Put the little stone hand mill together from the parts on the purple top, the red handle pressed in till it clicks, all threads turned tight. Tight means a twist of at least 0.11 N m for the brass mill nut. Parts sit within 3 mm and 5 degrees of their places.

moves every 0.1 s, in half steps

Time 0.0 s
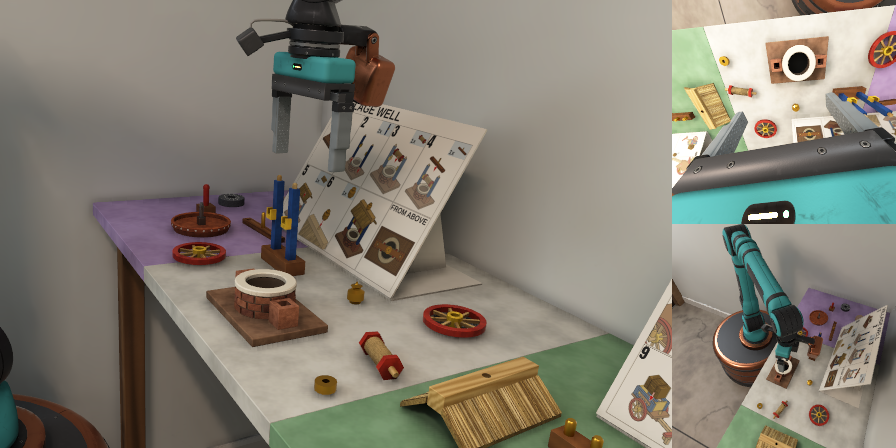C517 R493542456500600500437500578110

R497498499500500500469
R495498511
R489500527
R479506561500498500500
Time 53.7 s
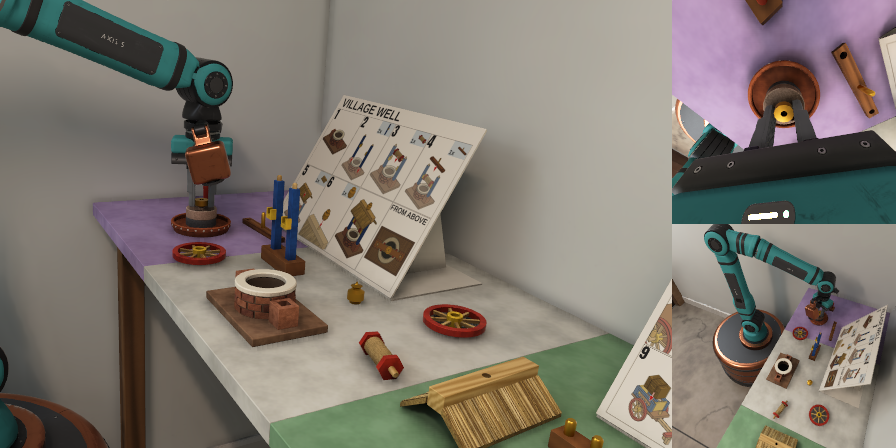C517 R441587554500600500600500504025

R499498498500638500500
R499498498500614500500
R499498498500582500500
R499498498500546500500
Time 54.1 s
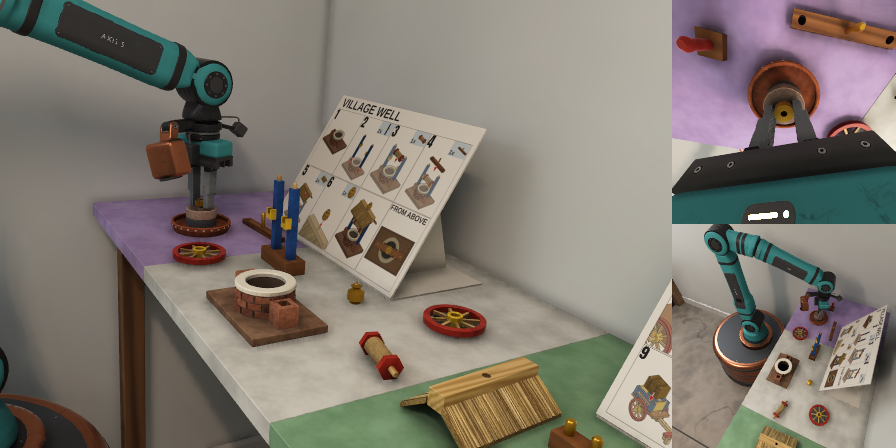C517 R441587554500600500583500444025

hold
hold
hold
hold
R499498498500500500510
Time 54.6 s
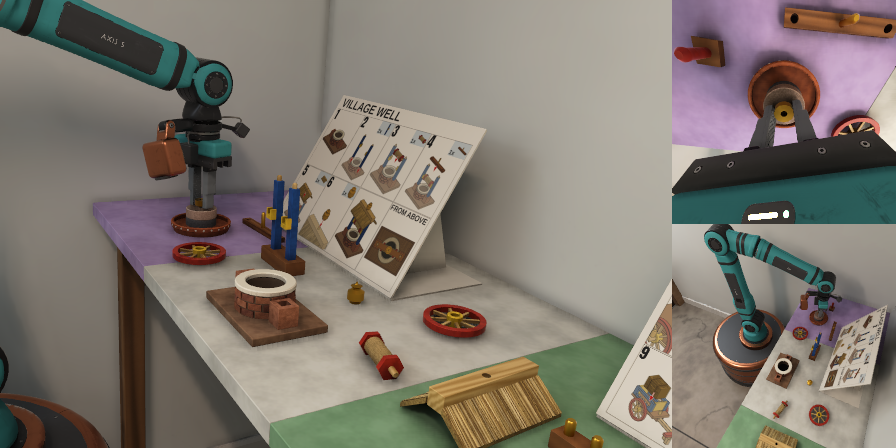C517 R441587554500600500580500440025

R499498498500500500507
hold
hold
R500498500500482500500
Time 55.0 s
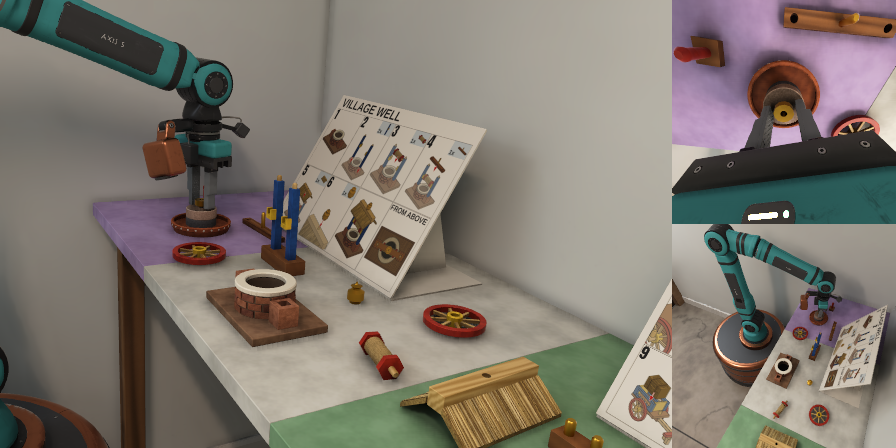C517 R441587554500600500580500440032

R500498500500448500500
R500498500500410500500
R497498499500382500500
R497498499500366500500
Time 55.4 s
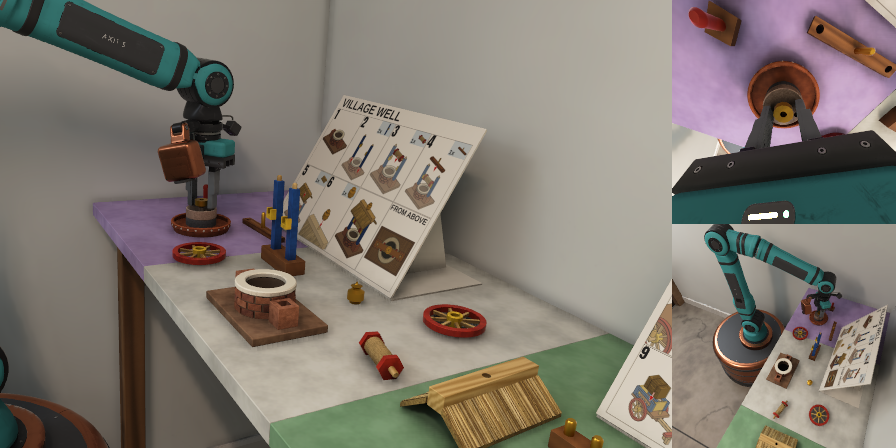C517 R442587554500600500595500469032

R497498499500360500500
R499498498500358500500
R499498498500358500500
R499498498502358499500
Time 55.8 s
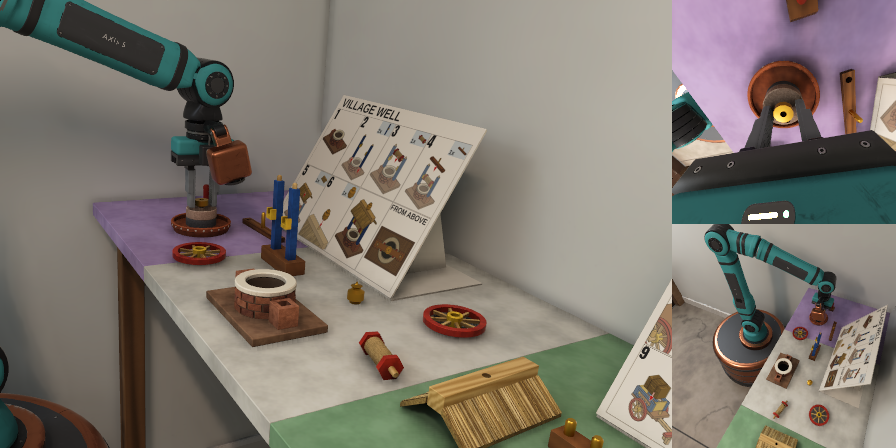C517 R441587554500600500582501557032

R499498498502358499500
R499498498502358499500
R499498498500360500500
R499498498500360500500
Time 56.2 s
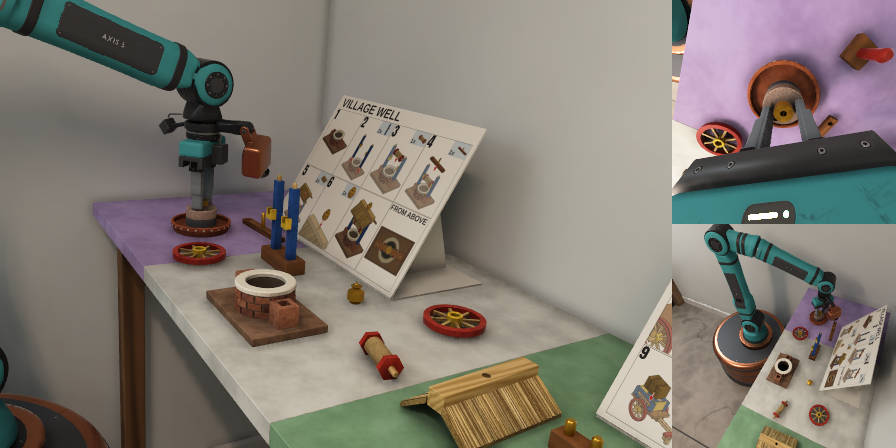C517 R441587554500600500523500597032

R499498498500358500500
R499498498500358500500
R497498499500358500500
R497498499500358500500
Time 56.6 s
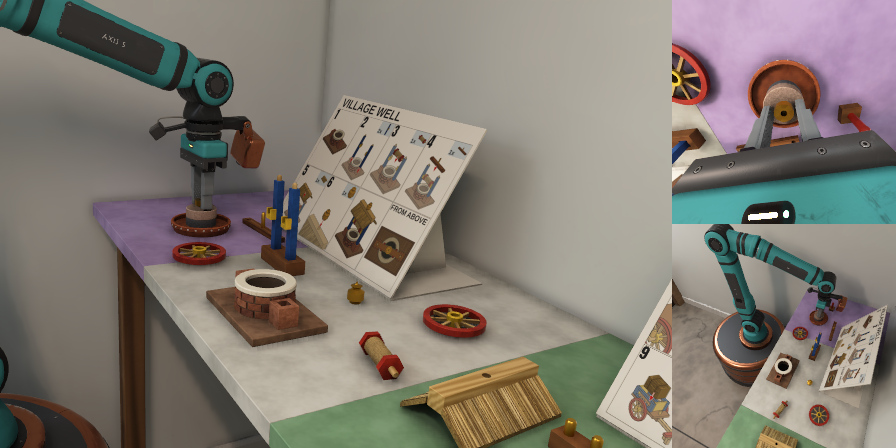C517 R441587554500600499435500576032

R499498498501358502500
R499498498501358502500
R499498498501358502500
R499498498500358500500
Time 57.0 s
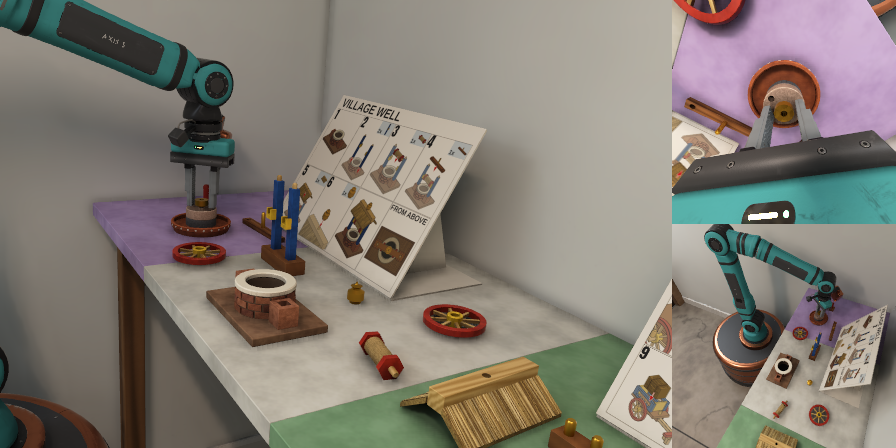C517 R441587554500600500401500513032

R499496498500358500500
R499498498500360500500
R500498500501360502500
R500498500501374502500
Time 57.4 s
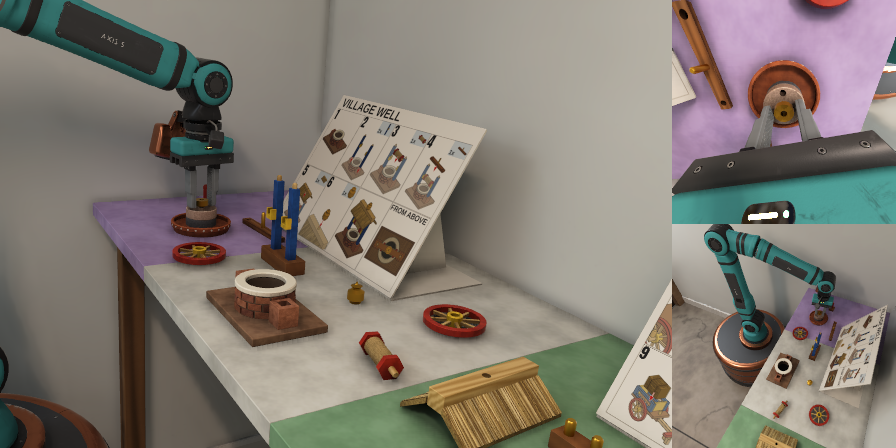C517 R441587554500600500431500428032

R500498500500402500500
R499498498500436500468
hold
R499498498500488500500
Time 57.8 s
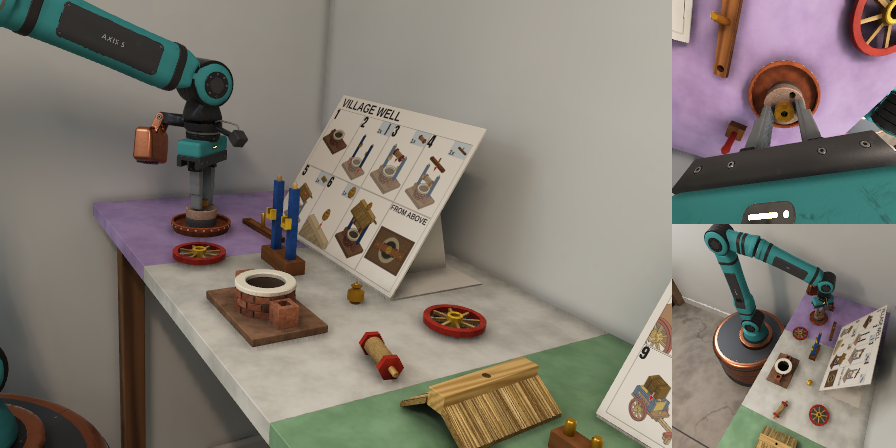C517 R441587554500600500470500405032

hold
hold
hold
hold
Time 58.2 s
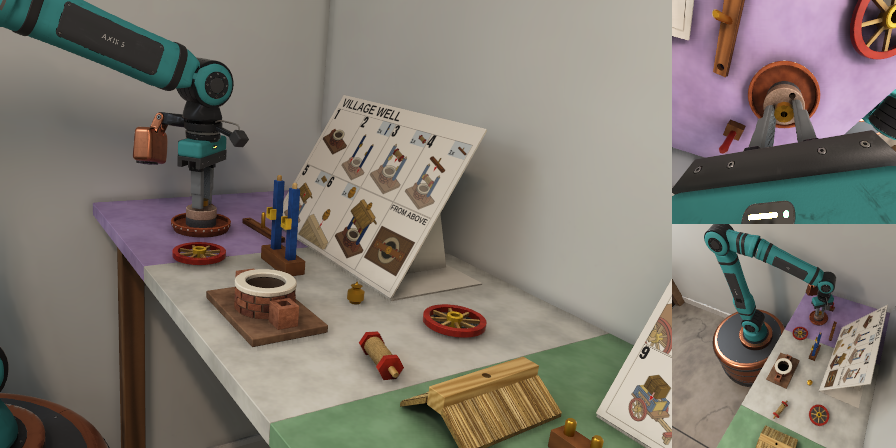C517 R441587554500600500472500404025

hold
R497498499500520500500
R497498499500552500500
R497498499500590500500
R497498499500618500500
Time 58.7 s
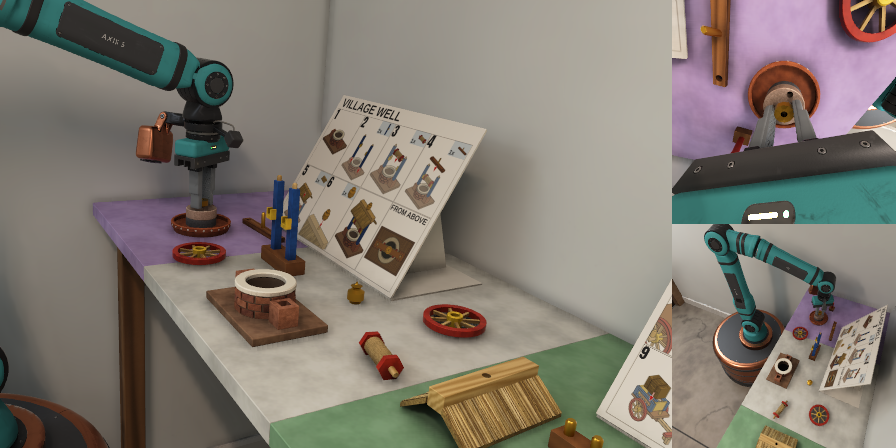C517 R441587554500600500450500413025

R497498499500634500500
R498498501500640500500
R498498501500642500500
R498498501500642500500
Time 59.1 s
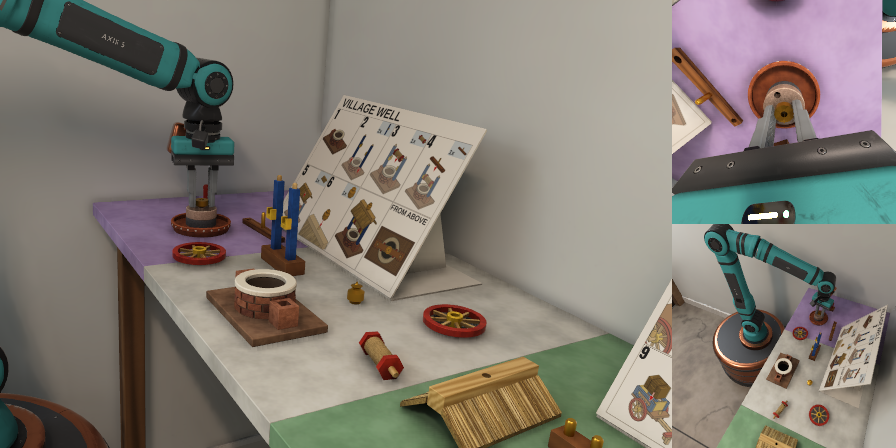C517 R441587554500600500403500475025

R498498501500642500500
R498498501502642499500
R500498500502644499500
R500498500502644499500
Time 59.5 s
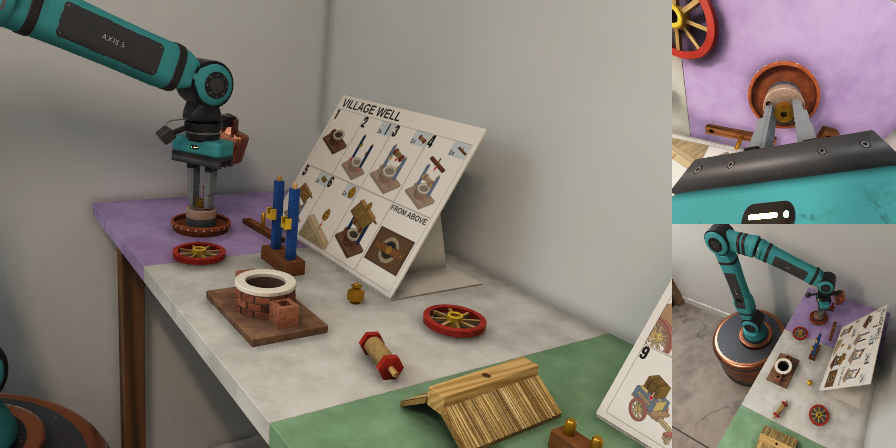C517 R441587554500600500417500555025

R500498500500644500500
R500498500499642498500
R500498500499642498500
R500498500499642498500
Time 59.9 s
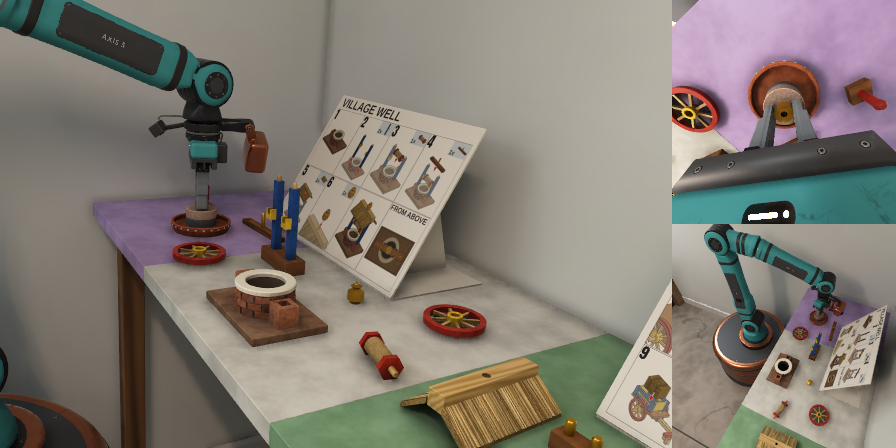C517 R441588554499600500485500599025

R500498500499644498500
R500498500499644498500
R500498500499644498500
R500498500500642500500
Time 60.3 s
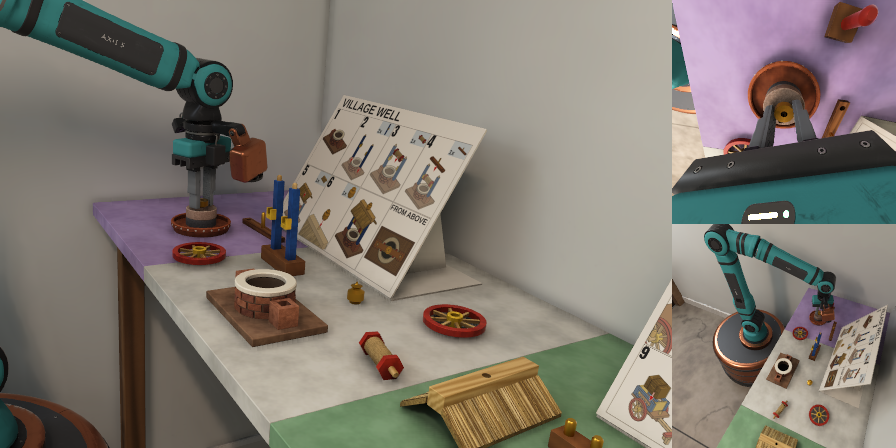C517 R441588554500600500564500577025

R500498500500642500500
R499498498500642500500
R499498498500644500500
R499498498500642500500
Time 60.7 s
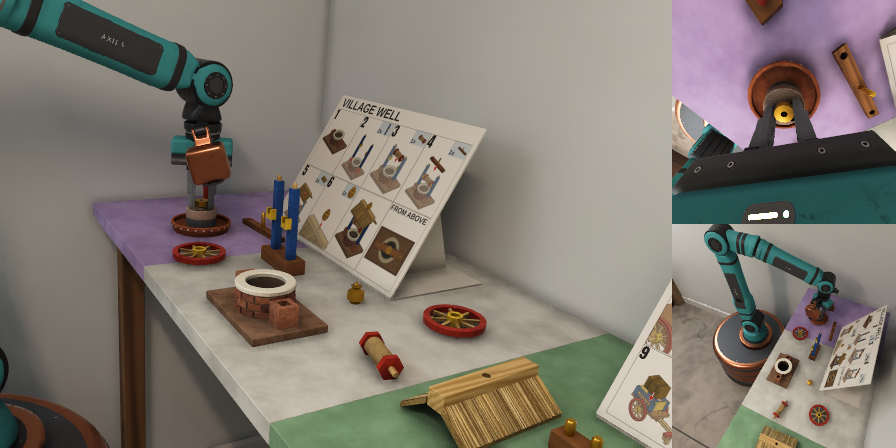C517 R441588554500600500600500504025

R499498498500626500500
R499498498500598500500
R499498498500564500500
hold
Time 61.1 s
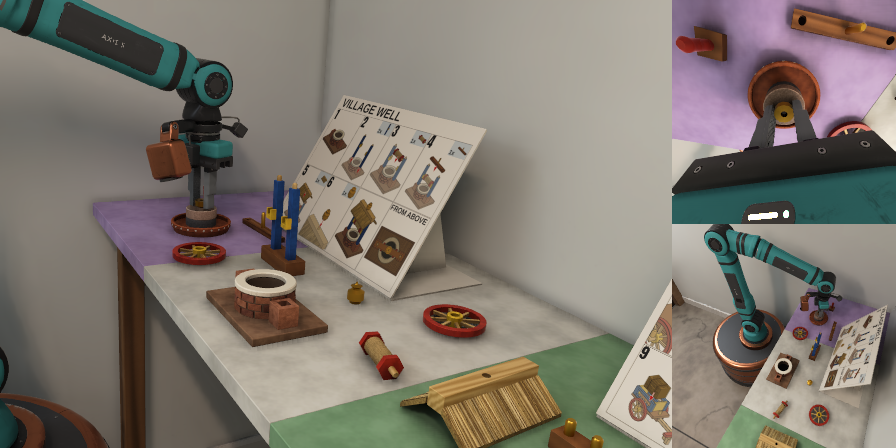C517 R441588554500600500583500444025

R499498498500512500500
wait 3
R499498498500500500510
R499498498500500500507
hold
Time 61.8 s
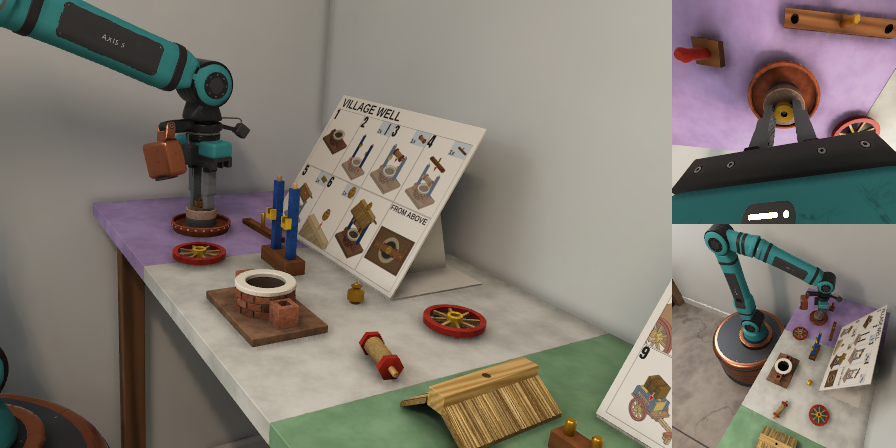C517 R441588554500600500580500440025

hold
hold
hold
R499498498500482500500
R499498498500448500500
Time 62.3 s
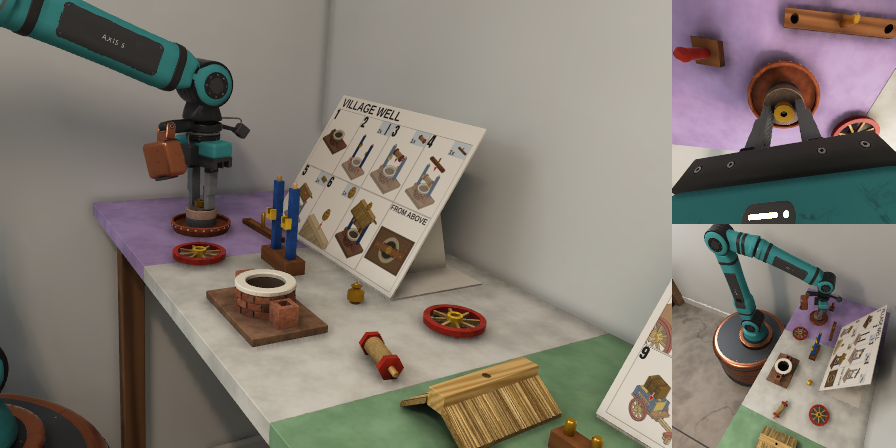C517 R441588554500600500581500441032

R499498498500410500500
R497498499500382500500
R497498499500368500500
R497498499500360500500
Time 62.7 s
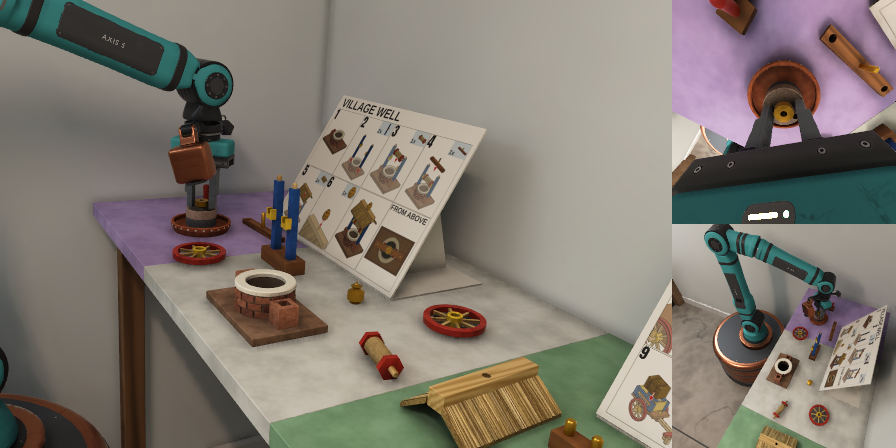C517 R441588554500600500600500498032

R499498498500358500500
R500496500500358500500
R499496498502358499500
R499498498502358499500
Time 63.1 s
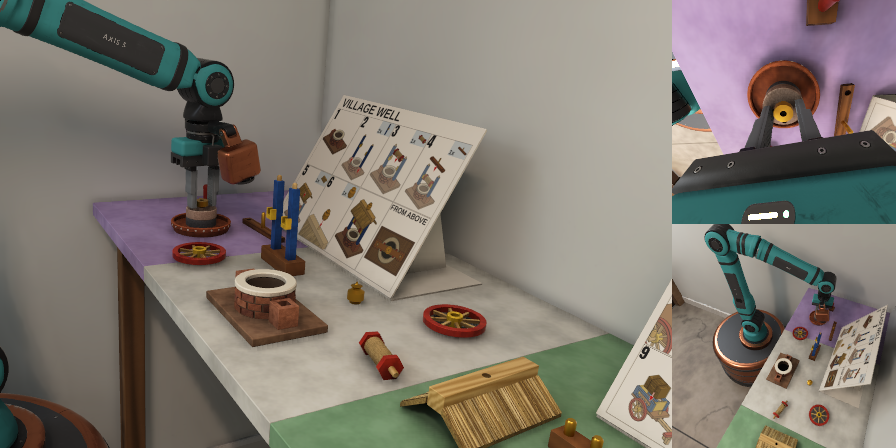C517 R441587554500600500569500573032

R499498498502358499500
R499498498500358500500
R499498498500358500500
R499498498500358500500
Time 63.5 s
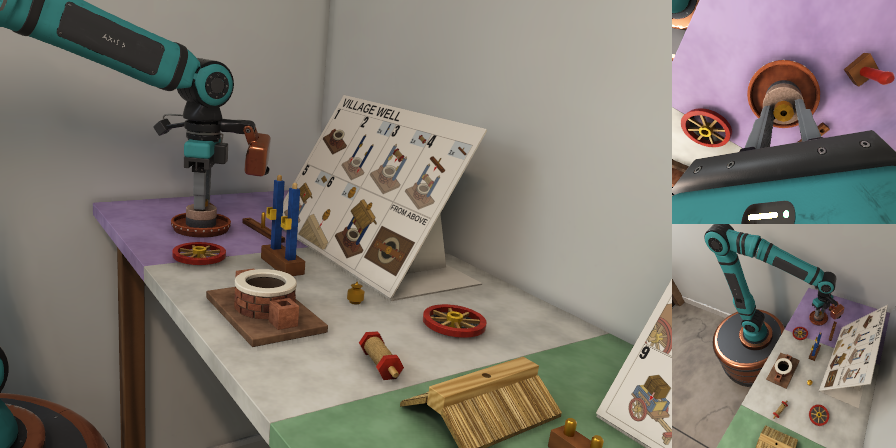C517 R441588554500600500492500600032

R499498498502358499500
R497498499502360499500
R497498499500360500500
R499496498500358500500
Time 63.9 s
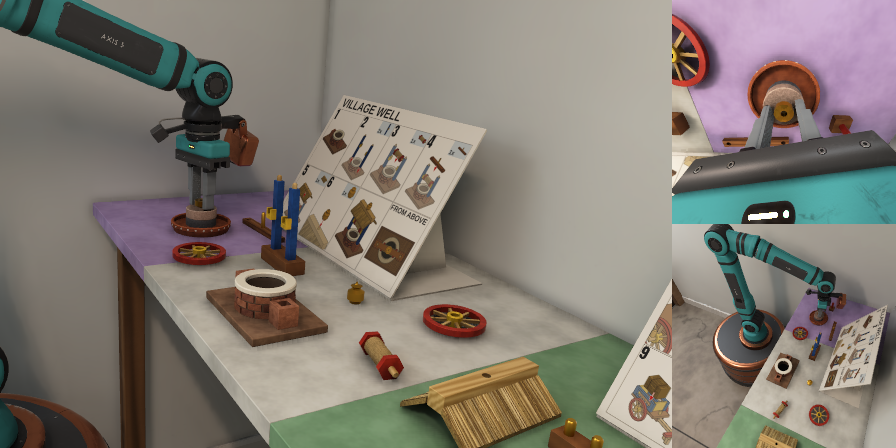C517 R441588554500600500421500561032

R500496500500358500500
R499498498501358502500
R499498498501358502500
R499498498500358500500
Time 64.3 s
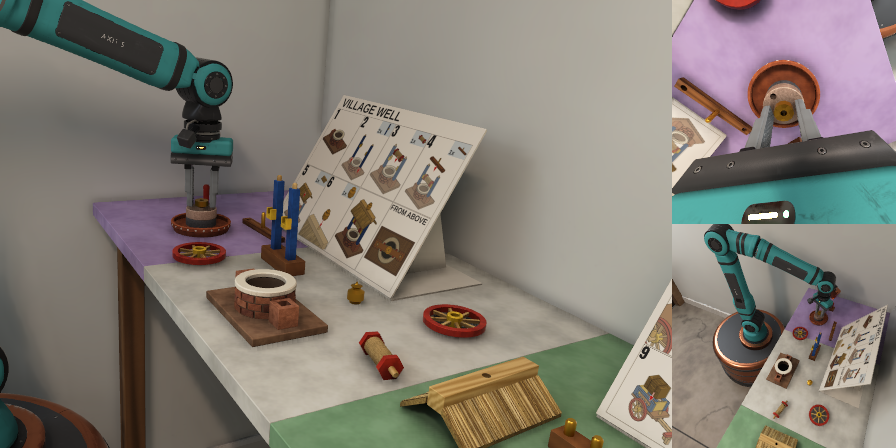C517 R441587554500600500402500482032

R500498500500358500500
R499498498500358500500
R499498498498374501500
R499498498500402500500
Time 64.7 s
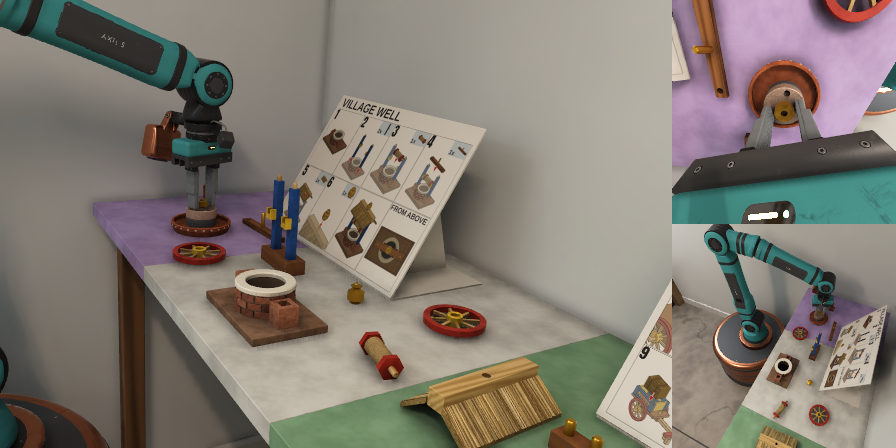C517 R441587554500600500447500415032

R500498500500438500468
R500498500500468500500
hold
hold
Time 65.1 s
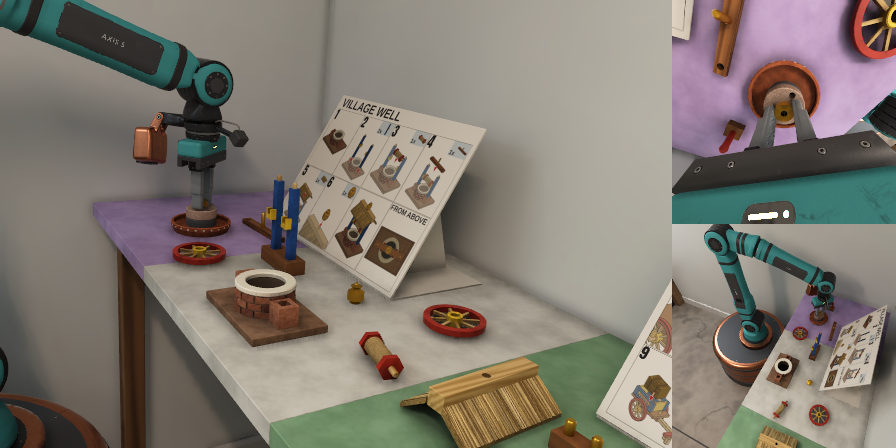C517 R441587554500600500473500404024

R499498498500520500500
R499498498500554500500
R499498498500592500500
R497498499500618500500
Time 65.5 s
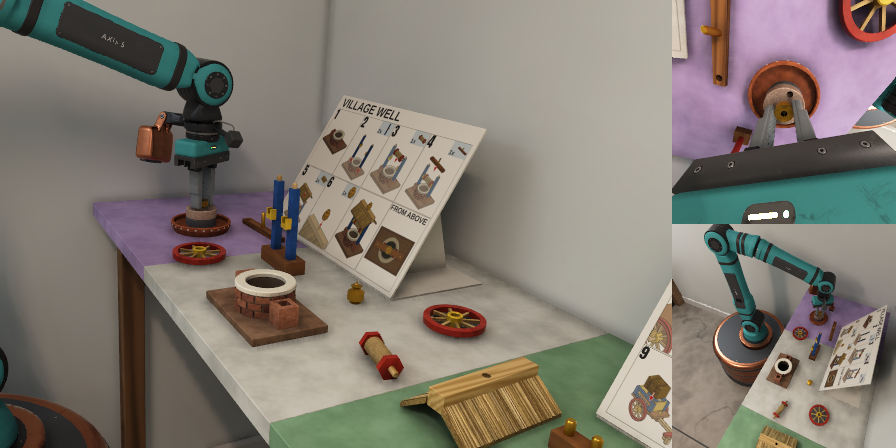C517 R441587554500600500450500414024

R498498501500632500500
R498498501500638500500
R500500500500642500500
R500500500500642500500
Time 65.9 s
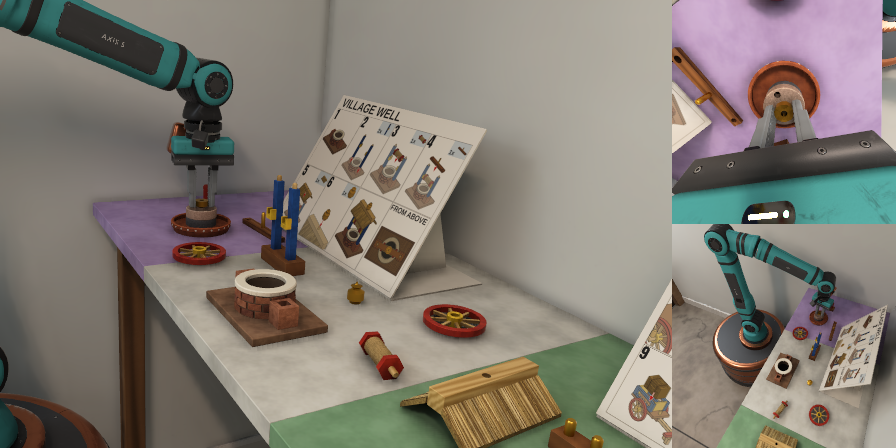C517 R441587554500600500403500475024

R500500500500642500500
R500500500500642500500
R500500500500642500500
R500500500502642499500
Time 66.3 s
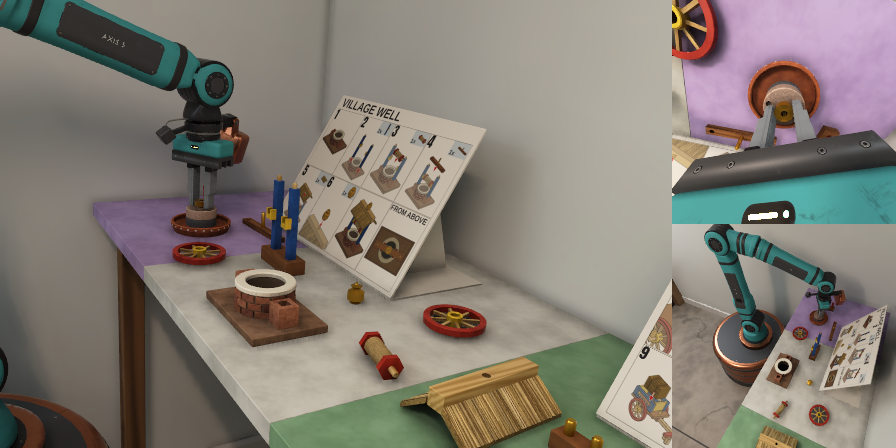C517 R441587554499600500417500556024

R500500500502642499500
R500500500499642498500
R500500500499642498500
R500502500499642498500
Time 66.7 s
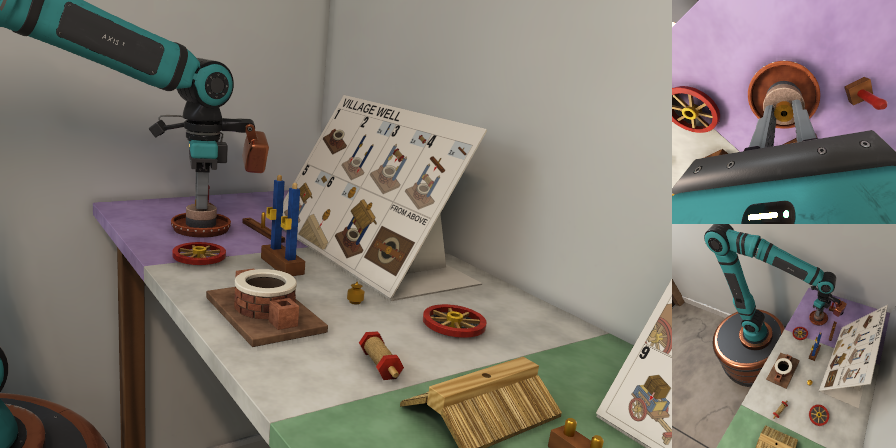C517 R441588554499600500476500597024

R500502500499642498500
R500502500499642498500
R500502500499642498500
R500502500500642500500
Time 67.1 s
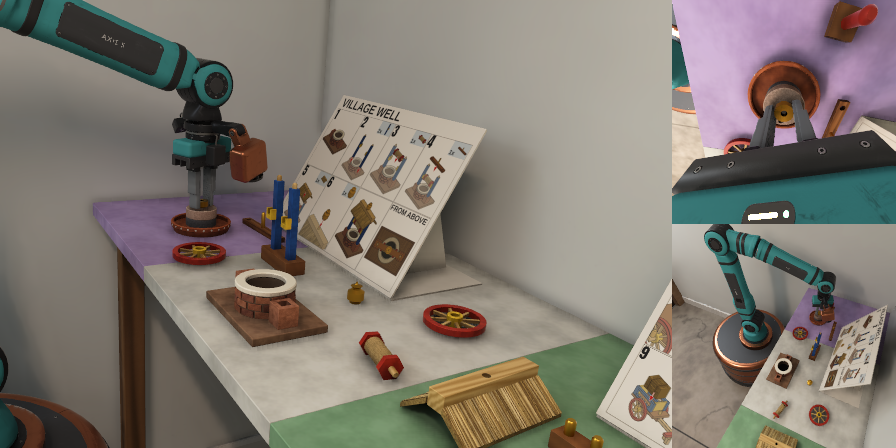C517 R441588554500600500564500577024

R500502500500642500500
R500502500500642500500
R499502498500642500500
R499502498500642500500
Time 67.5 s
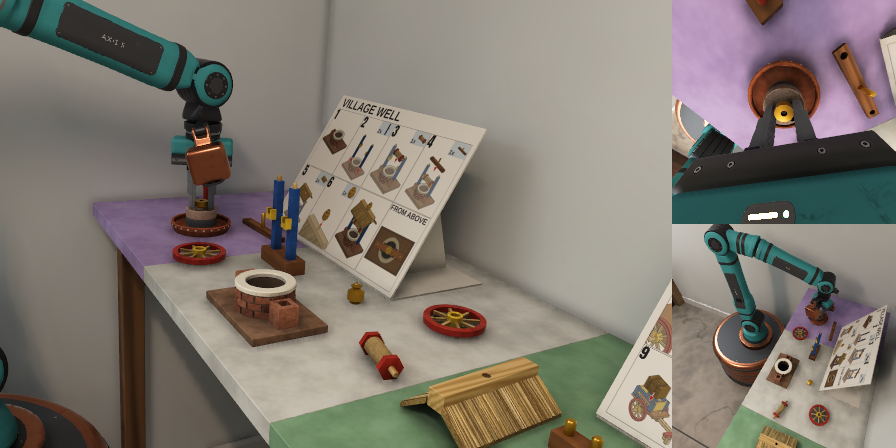C517 R441588554500600500600500504025

R499502498500628500500
R499502498500600500500
R499500498500564500500
R499500498500534500500
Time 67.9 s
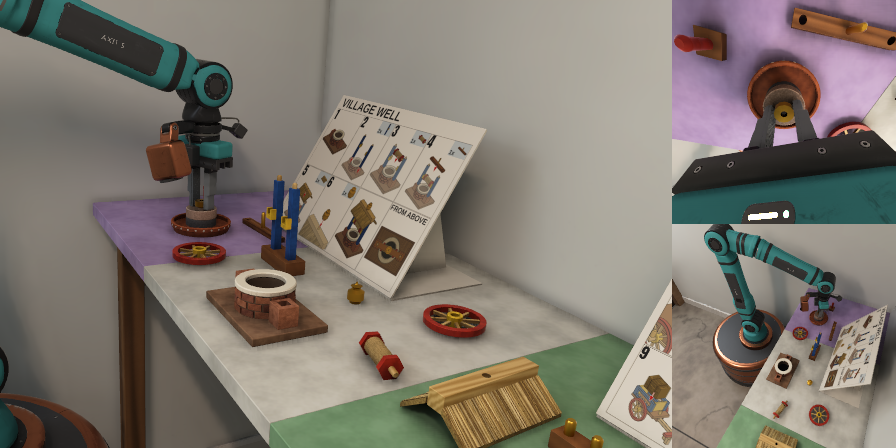C517 R441588554500600500583500444025

hold
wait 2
R500500500500500500513
hold
hold
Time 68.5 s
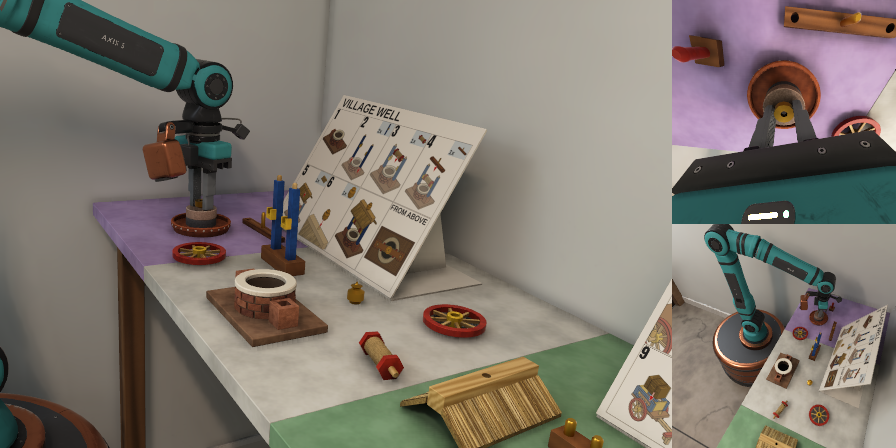C517 R441588554500600500580500440025

hold
hold
hold
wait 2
R497484502
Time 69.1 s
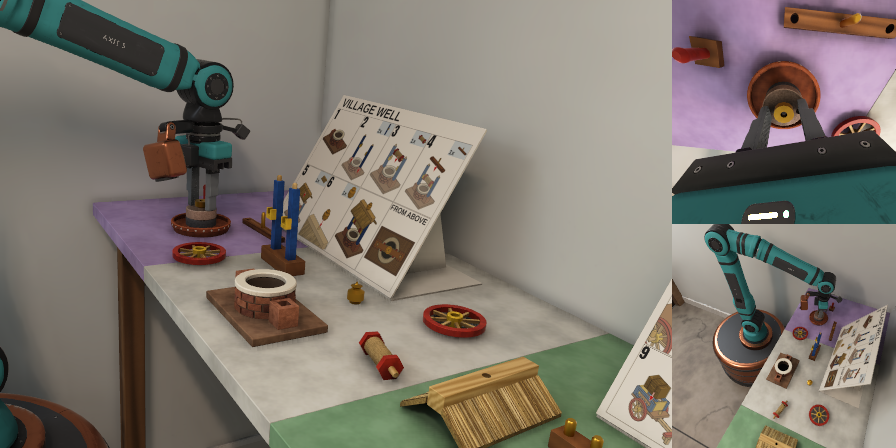C517 R441588554500600500580500440038

R496468508500498500500
R490454536500492500500
R482454566500484500496
R477466601500470500500
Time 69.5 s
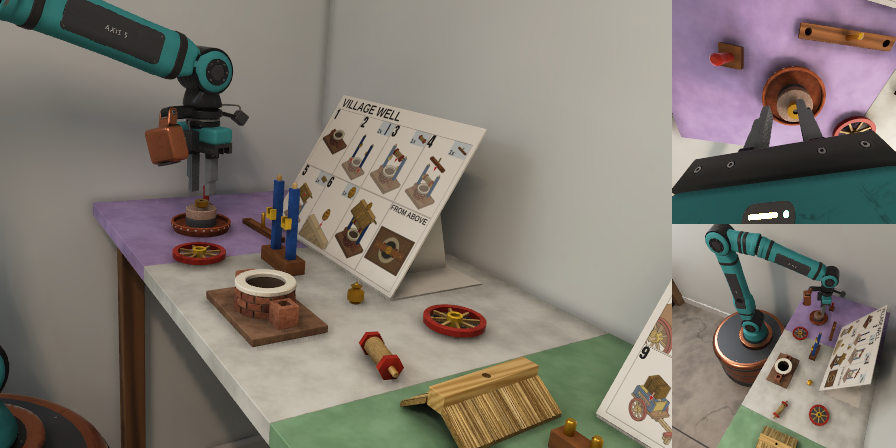C517 R440581561500600499583500444034

R474480617500460500500
R482492612500466500500
R490498592503478501500
R498500564503494501500
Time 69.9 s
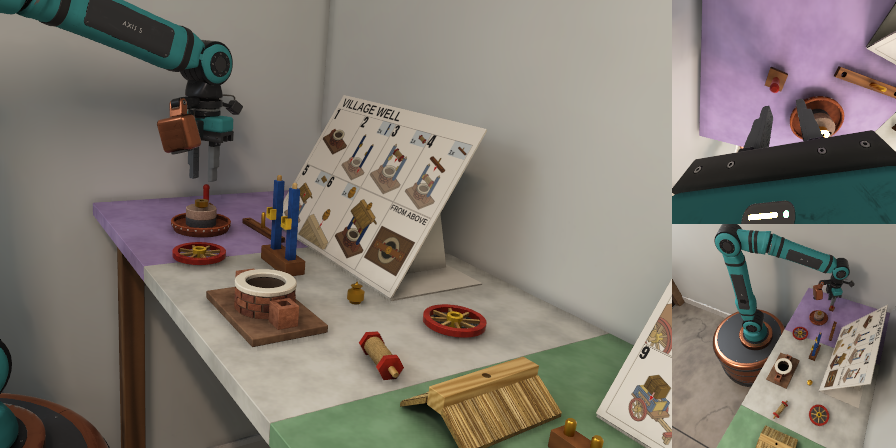C517 R437580579500600499592500460034

R504502541503502501500
R504500524
R503500512500504500500
hold
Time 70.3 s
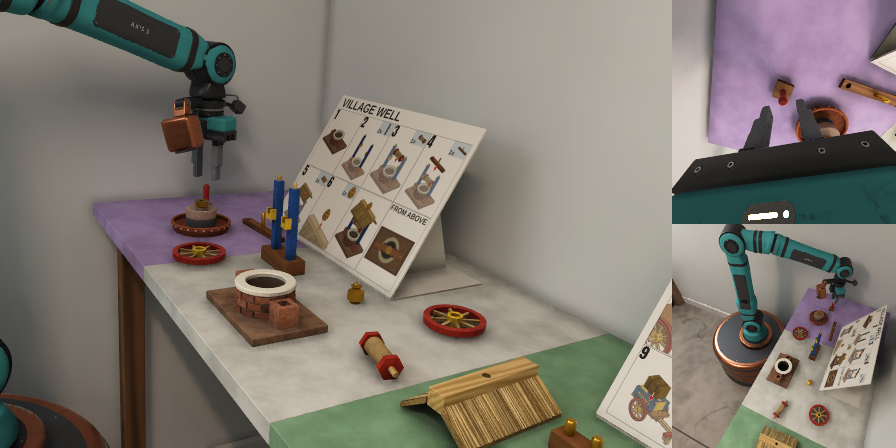C517 R438580583500600500591500458034

hold
hold
hold
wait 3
R499512498500500500491
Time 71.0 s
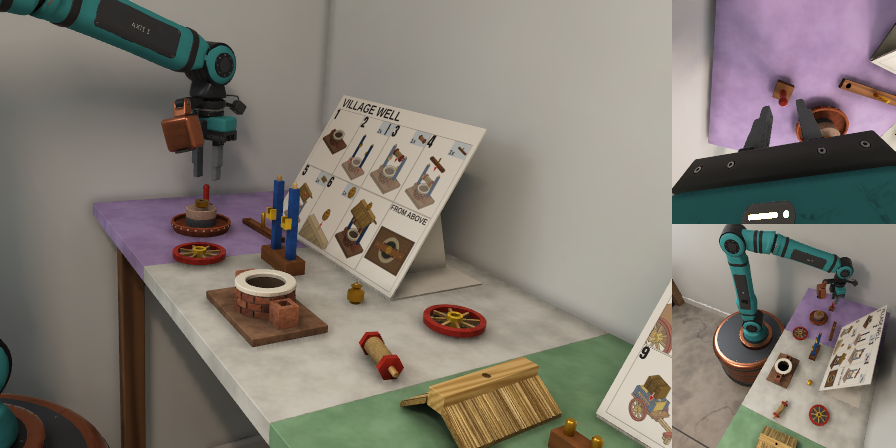C517 R438581584500600500591500458033

R497526499
R498542501
R498546501
R500538500
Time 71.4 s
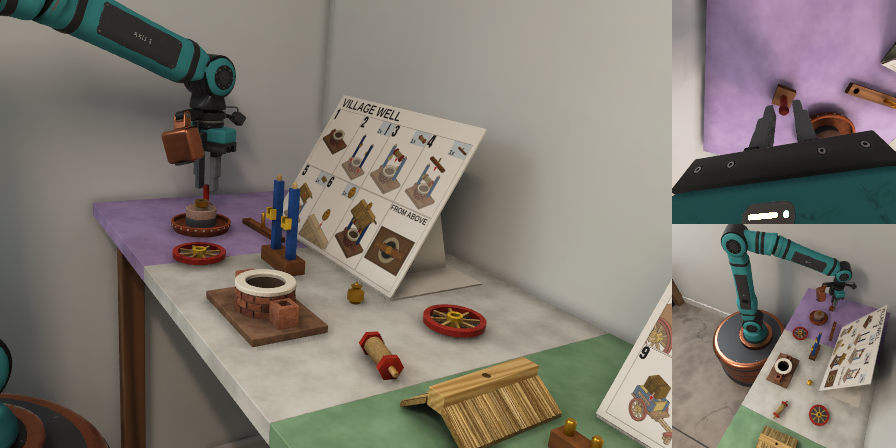C517 R438588584500600499591500458025

R499528498
R499516498
hold
hold
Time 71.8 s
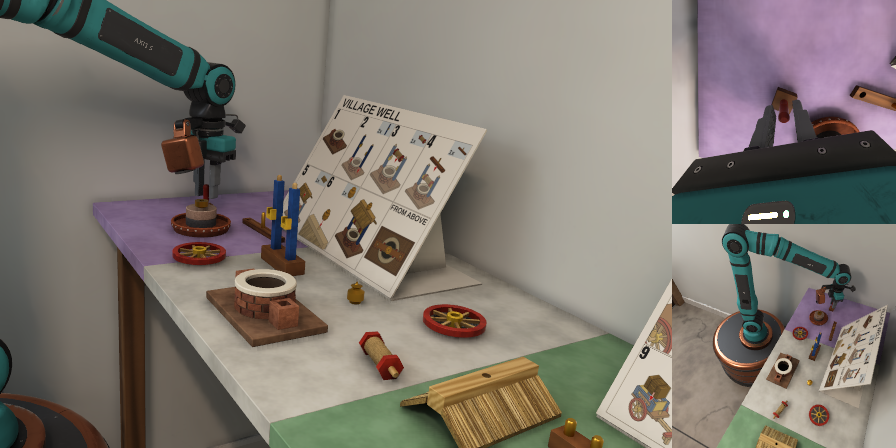C517 R438591584500600499591500458025

R499500498
R499500498502500499475
hold
hold
hold
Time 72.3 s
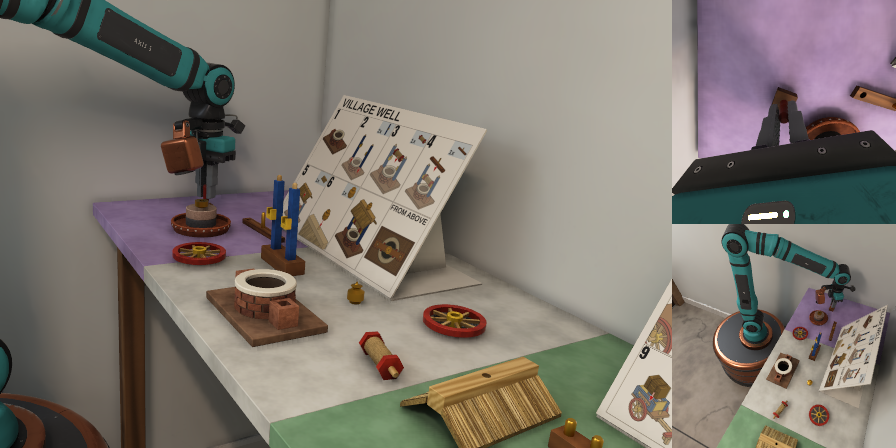C517 R438591584500600500591500458013

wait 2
R499482498
R499464496
R504438478500504500500
R510424454
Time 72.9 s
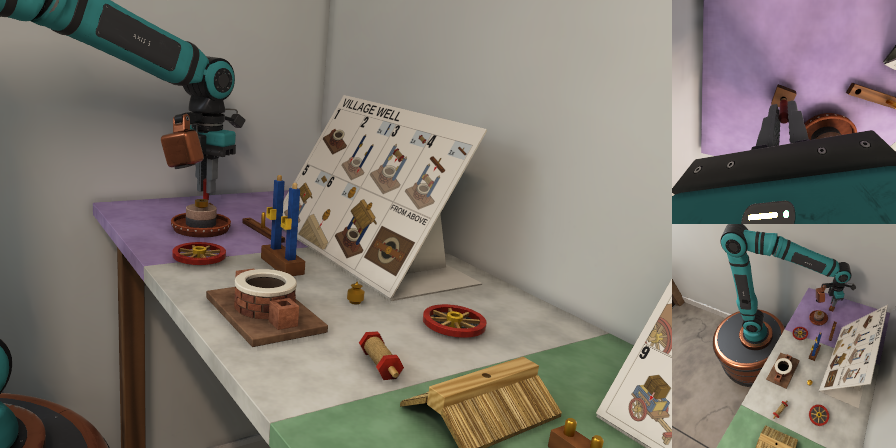C517 R438587583500600500590500457013

R518418420500500500500
R522428390500492500500
R521446372500490500500
R517466369
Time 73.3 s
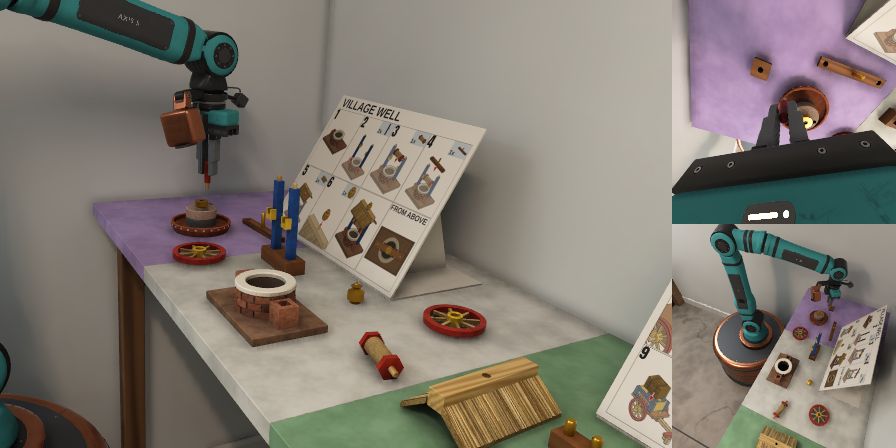C517 R441574567500600501591500459013

R511488386
R507504408497502499500
R505510436
R503510459
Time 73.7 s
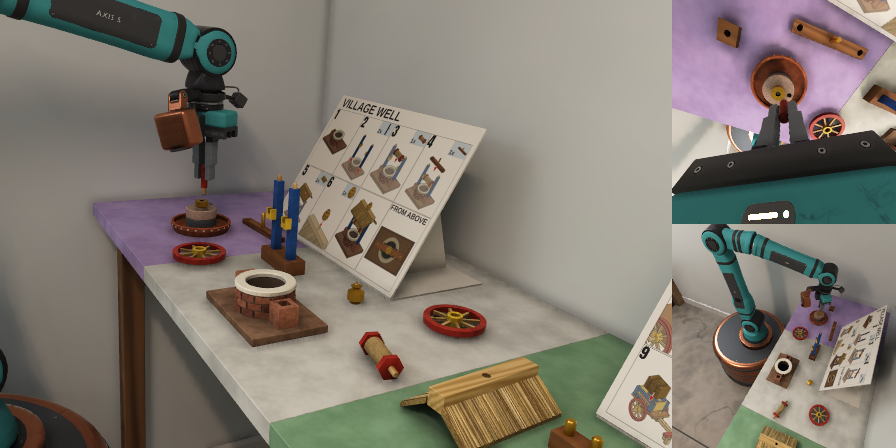C517 R443574550500600500592500460013

R501504477
R501502487
hold
R499500496
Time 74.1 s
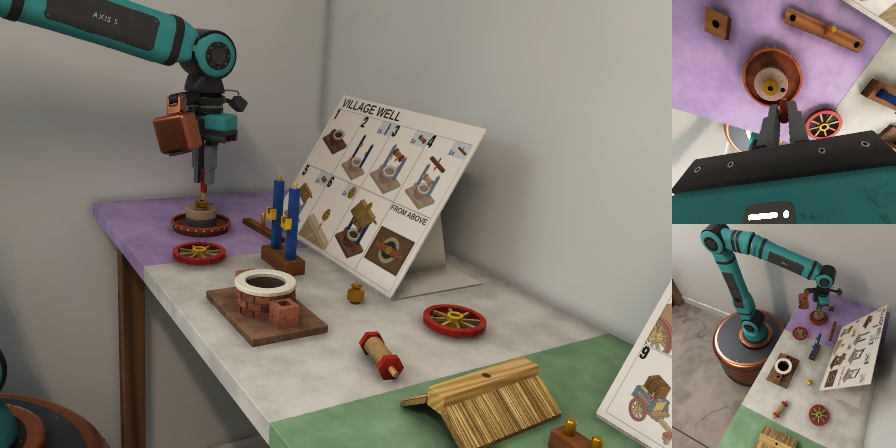C517 R443574548500600500591500459013

hold
hold
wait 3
R500508507
R503518515
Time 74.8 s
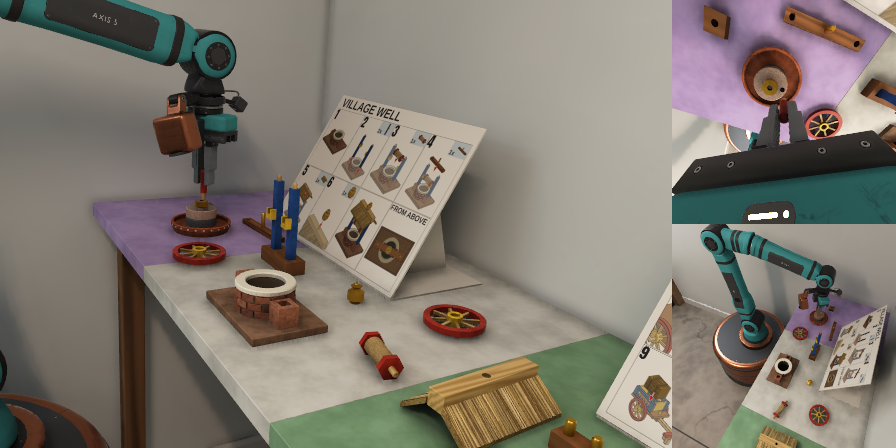C517 R443575547500600500591500459013

R503528515
R503530508
R500526500
R499520498
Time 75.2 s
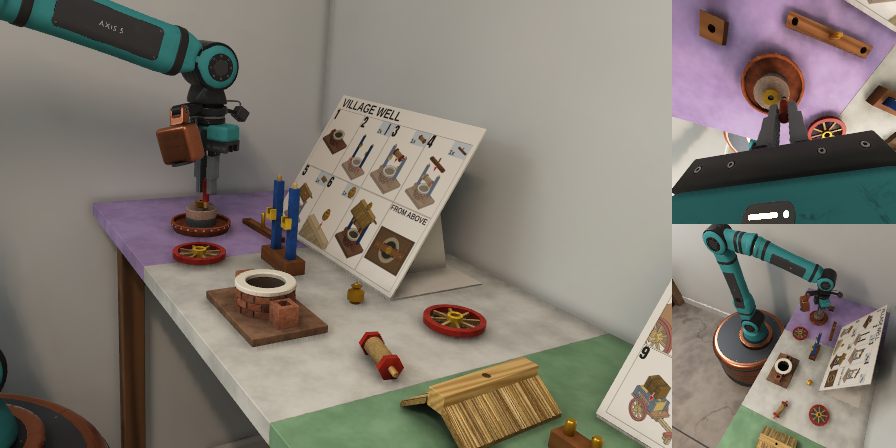C517 R444580549500600500591500459013

R499514498
R497510499
hold
hold
